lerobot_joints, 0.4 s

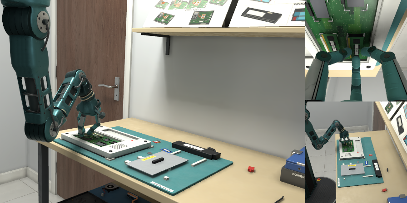R joints -50 6 126 -22 -102 -128, 315 266 53, -10 23 -97, -98 12 13, 14, tips 0 -20 153, 18 10 153, -6 3 148. Torso joints 691. Base. Camera 23 -966 416, 44 88 -17, 90 -43 5
{"j1.pos": -49.6, "j2.pos": 5.6, "j3.pos": 125.6, "j4.pos": -21.6, "j5.pos": -102.1, "j6.pos": -128.2, "grip.pos": 10, "thumb_x.pos": 0.0, "thumb_y.pos": -19.6, "thumb_z.pos": 152.6, "index_x.pos": 17.6, "index_y.pos": 10.2, "index_z.pos": 153.0, "middle_x.pos": -5.8, "middle_y.pos": 3.4, "middle_z.pos": 147.5, "t1.pos": 691.1, "forward.pos": 0.0, "left.pos": 0.0, "turn_left.pos": 0.0}

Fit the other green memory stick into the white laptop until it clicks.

{"j1.pos": -48.4, "j2.pos": 3.0, "j3.pos": 126.7, "j4.pos": -19.5, "j5.pos": -98.1, "j6.pos": -126.9, "grip.pos": 0, "thumb_x.pos": 0.0, "thumb_y.pos": -10.3, "thumb_z.pos": 148.6, "index_x.pos": 5.1, "index_y.pos": 2.5, "index_z.pos": 146.8, "middle_x.pos": -5.9, "middle_y.pos": 3.0, "middle_z.pos": 147.6, "t1.pos": 691.1, "forward.pos": 0.0, "left.pos": 0.0, "turn_left.pos": 0.0}
